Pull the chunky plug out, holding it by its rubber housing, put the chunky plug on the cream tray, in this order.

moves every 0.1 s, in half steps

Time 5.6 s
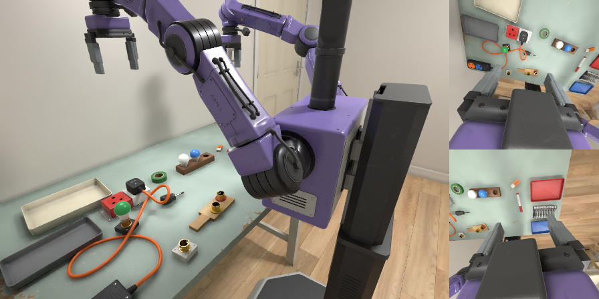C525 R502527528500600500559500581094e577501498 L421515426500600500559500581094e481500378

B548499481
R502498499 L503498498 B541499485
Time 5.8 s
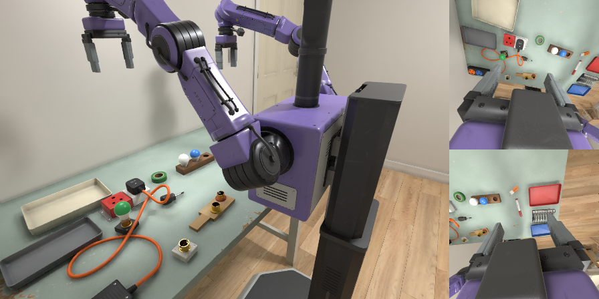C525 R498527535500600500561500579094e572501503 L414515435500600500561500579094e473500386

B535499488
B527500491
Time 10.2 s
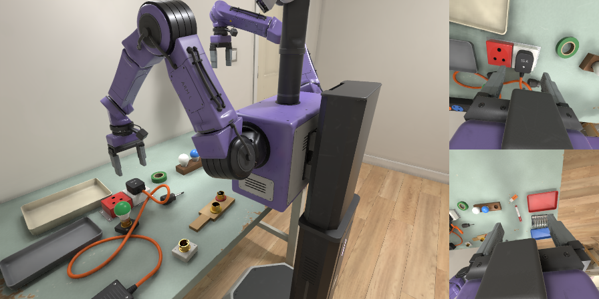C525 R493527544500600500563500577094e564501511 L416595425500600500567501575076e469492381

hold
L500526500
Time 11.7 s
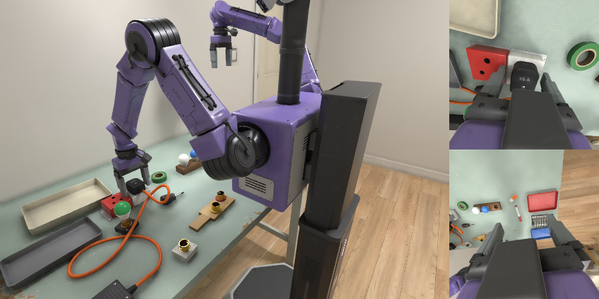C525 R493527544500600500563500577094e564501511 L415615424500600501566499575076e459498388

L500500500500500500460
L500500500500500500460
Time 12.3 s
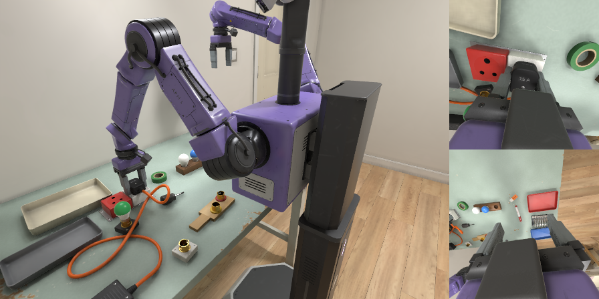C525 R493527544500600500563500577094e564501511 L415615425500600500566499575051e459498388

L500474500
L500462500
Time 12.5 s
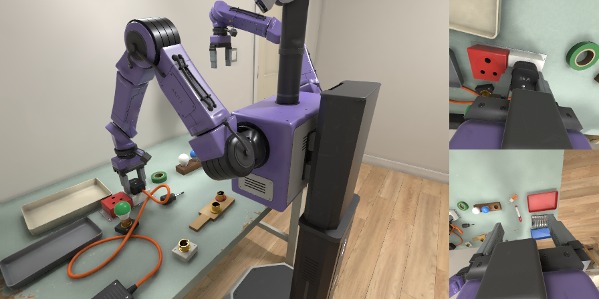C525 R492527544500600500563500577094e564501511 L415614424501600501566499575047e460498387

L500456500500500502490
L500444500500500502490
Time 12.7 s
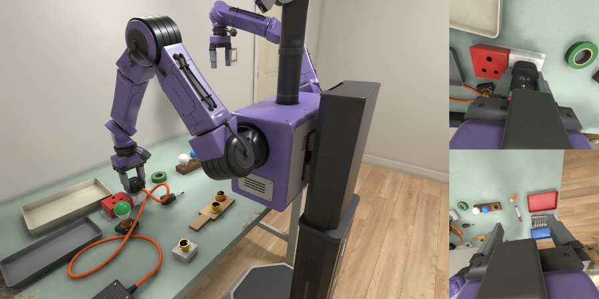C525 R492527544500600500563500577094e564501511 L415611425501600500566499575047e461497386

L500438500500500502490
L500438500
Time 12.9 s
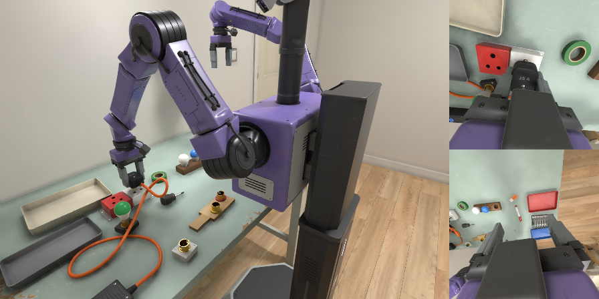C525 R493527544500600500563500577094e564501511 L415606425500600501566500575047e464495385

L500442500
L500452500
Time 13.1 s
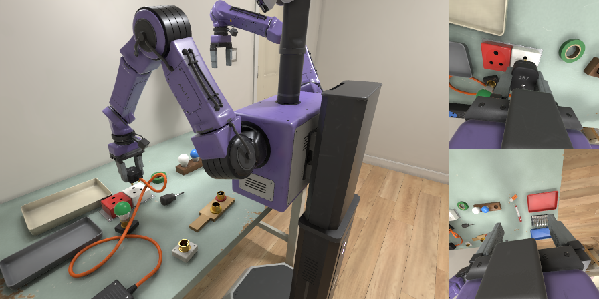C525 R493527544500600500563500577094e564501511 L415601425500600501566500575047e466493383

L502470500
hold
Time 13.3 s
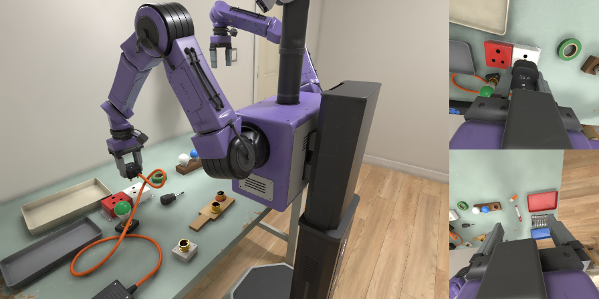C525 R493527544500600500563500577094e564501511 L415598425500600501566500575047e468492382

hold
hold
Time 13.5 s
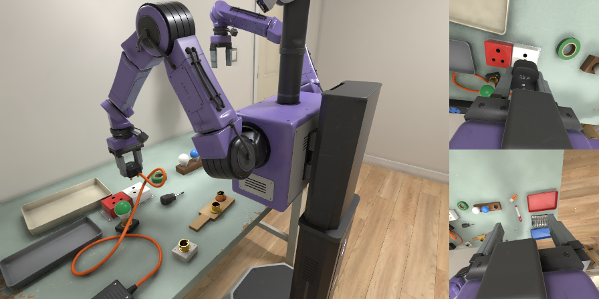C525 R493527544500600500563500577094e564501511 L415597425500600501566500575047e468492382

L500472482500494498500e510492476
L501444462500488498500e529484458
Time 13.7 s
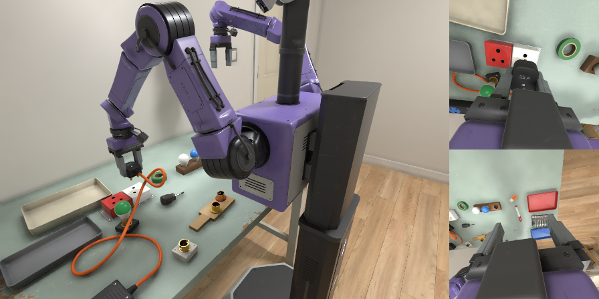C525 R493527544500600500563500577094e564501511 L415596424500600500565500576047e468492381

L501424446498484498500e560476479
L499424438498482498500e597478552
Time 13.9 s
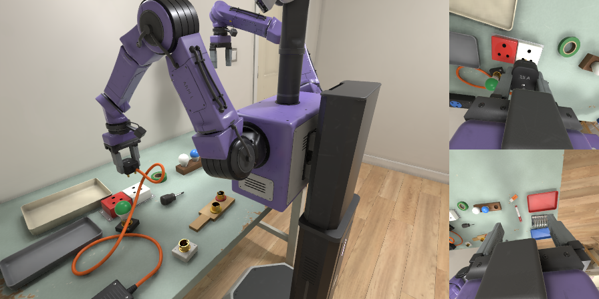C525 R493527544500600500563500577094e564501511 L415590420500600501562499579047e472490377

L489422438498482500500e604486592
L467420429500480500500e575496575
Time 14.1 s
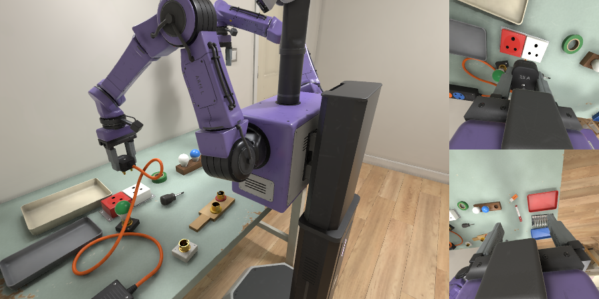C525 R493526543500600500563500577094e564501511 L415584414501600500557499582047e481488384

L445424421500478500500e523502532
L422446409500474500500
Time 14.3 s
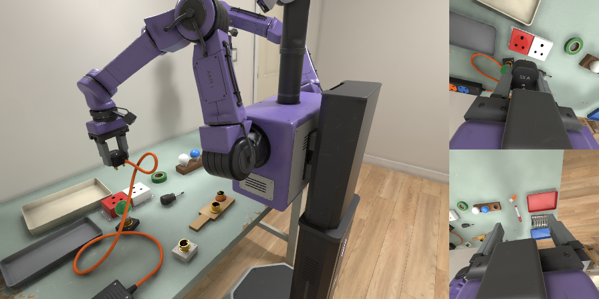C525 R493527544500600500563500577094e564501511 L411577408500600501552499585047e485488388

L401472412498474500500
L385496428498474500500
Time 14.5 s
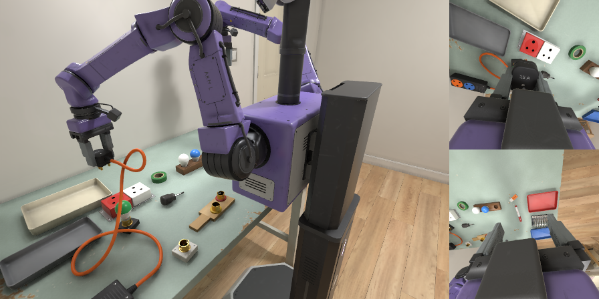C525 R493527543500600500563500577094e564501511 L404574400501600501545498589047e481489387

L375516456498476500500
L372532492498474502500
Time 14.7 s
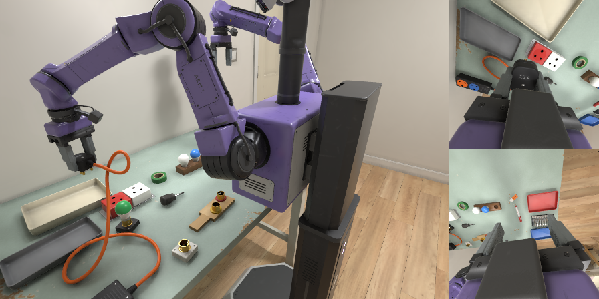C525 R493527543500600500563500577094e564501511 L393574395501600501539499592047e471492386

L378548522498474502500
L387558550500474502500
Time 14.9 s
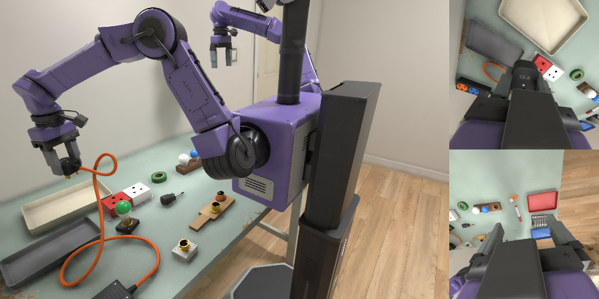C525 R493527544500600500563500577094e564501511 L383578396501600500531499595047e461497388

L399566566500476502500
L411576575500476502500
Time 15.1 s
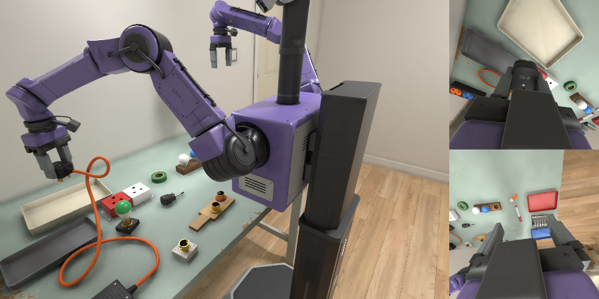C525 R493527544500600500563500577094e564501511 L376582400502600500526499597047e453504391

L423588569500478502500
L439598557500484502500
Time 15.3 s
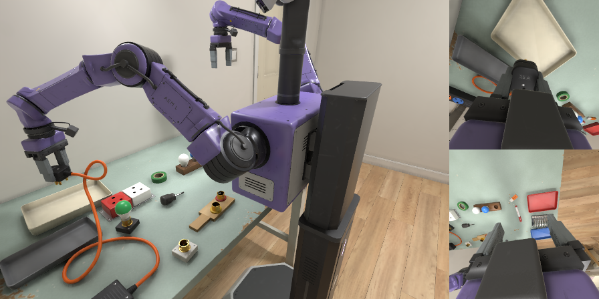C525 R493527544500600500563500577094e564501511 L366590407501600500518500598047e446512394

L455600541502490502500
L472596528
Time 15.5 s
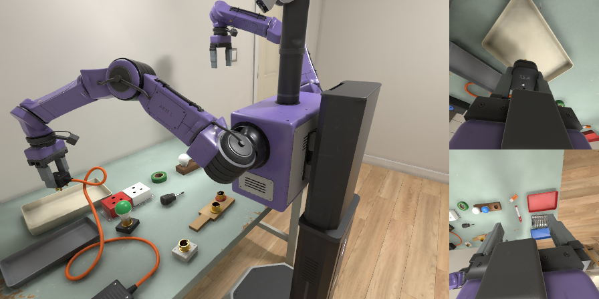C525 R493527544500600500563500577094e564501511 L362599411501600500514500599047e441520396

L484586518
L492576510
